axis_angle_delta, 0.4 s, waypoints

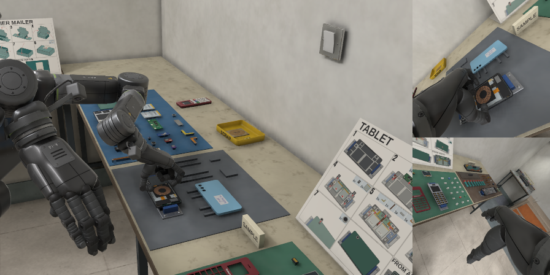R 431 -325 253, 0 0 -100, 88 -48 -1, 96, tips 15 -12 123, 21 106 124, 4 106 125, -13 107 122, -28 104 102. L 454 144 30, 2 1 -100, -87 -49 -3, 32, tips 15 -14 108, 16 -80 109, 6 -43 75, -10 -40 66, -21 -39 59. Base. Camera 675 -837 647, -10 90 -42, 99 11 2

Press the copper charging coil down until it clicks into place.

right position: 0.0 0.0 0.0; rotation: -0.85 -0.51 -0.10 0.1
left position: 0.0 0.0 0.2; gripper: 2.2; thumb: 0.1 -0.7 -0.1; index: 0.1 0.9 -0.1; middle: 0.0 0.0 -0.1; ring: 0.0 -0.1 0.0; little: 0.0 0.0 0.0
base: 0.0 0.0 0.0
